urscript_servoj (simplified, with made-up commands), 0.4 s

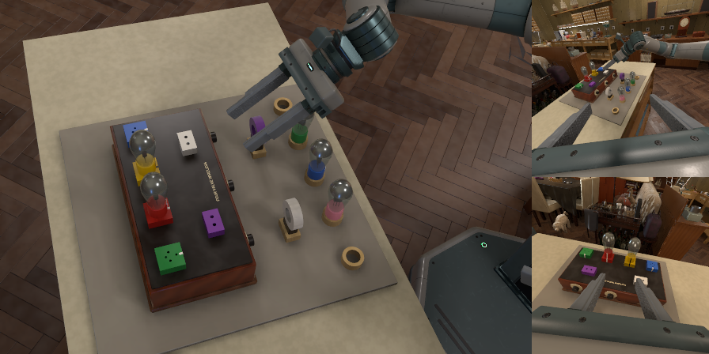R joints 56 61 -41 120 -140 80 52, 708 -409 190, 82 -10 -57, -12 -99 -1, 66. L joints 58 32 -23 137 -96 79 16, 485 29 303, 29 -86 -42, -95 -32 0, 128. Torso joints 660. Camera 1045 123 949, -34 -46 -82, -86 51 8
right: servoj([0.9782, 1.0592, -0.7153, 2.0909, -2.4505, 1.3982, 0.9132])
right: rq_move(123)
left: servoj([1.0118, 0.5645, -0.4098, 2.3938, -1.6761, 1.3830, 0.2735])
left: rq_move(0)
set_torso([0.660])

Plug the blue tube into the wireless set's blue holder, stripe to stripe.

right: servoj([0.7861, 1.3104, -0.6670, 2.3699, -2.3425, 1.1673, 0.9336])
left: servoj([1.0126, 0.5644, -0.4105, 2.3931, -1.6769, 1.3836, 0.2738])
